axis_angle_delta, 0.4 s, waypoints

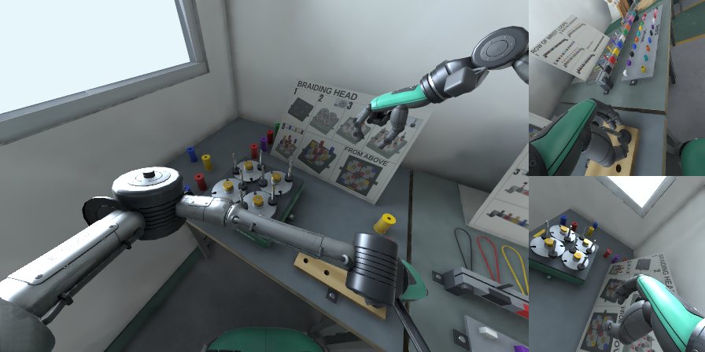R 537 -259 220, -1 0 -100, 70 71 -1, 37, tips 15 21 124, 24 73 125, 6 73 125, -10 40 66, -21 39 59. L 238 -233 42, 0 0 -100, -20 98 0, 32, tips 15 -23 124, 24 -71 126, 6 -71 125, -10 -40 66, -22 -39 59. Base. Head 1 36. Camera 155 1 469, 71 1 -71, 2 -100 0

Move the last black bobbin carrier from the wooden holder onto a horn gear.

right position: 0.0 0.0 0.0; gripper: 3.7; thumb: 0.0 0.0 0.0; middle: 0.0 0.0 0.0; ring: 0.0 0.0 0.0; little: 0.0 0.0 0.0
left position: -0.1 0.0 -1.3; gripper: 3.2; thumb: 0.0 0.0 0.0; index: 0.0 0.2 0.0; middle: 0.0 0.1 0.0; ring: 0.0 0.0 -0.1; little: 0.0 0.0 -0.1
base: 0.0 0.0 0.0
head: 0.2 0.0
